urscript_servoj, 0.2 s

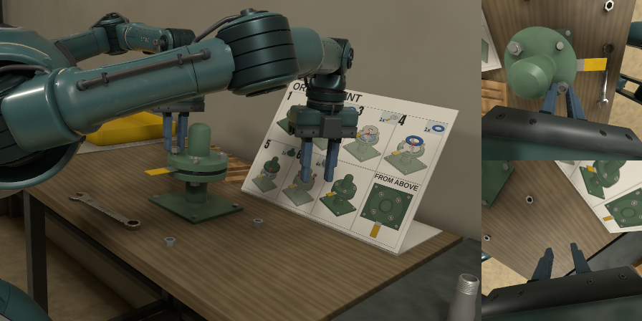R joints 112 27 -110 75 -69 86 -36, 547 -162 146, 1 0 -100, 98 -19 1, 34. L joints 106 39 -93 119 -75 89 -7, 366 116 134, -1 -1 -100, -100 -7 1, 18. Torso joints 291. Base. Camera 53 -893 412, 41 87 -28, 91 -40 8
servoj([1.9584, 0.4743, -1.9285, 1.3082, -1.2002, 1.4987, -0.6226]) # right
rq_move(176) # right
servoj([1.8567, 0.6856, -1.6277, 2.0752, -1.3094, 1.5620, -0.1154]) # left
rq_move(212) # left
set_torso([0.291])
set_base([0.000, 0.000, 0.0000])

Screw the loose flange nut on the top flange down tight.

servoj([1.9579, 0.4728, -1.9288, 1.3070, -1.2003, 1.4988, -0.6228]) # right
servoj([1.8551, 0.6875, -1.6266, 2.0744, -1.3120, 1.5638, -0.1278]) # left
rq_move(219) # left
set_base([0.000, 0.000, 0.0001])
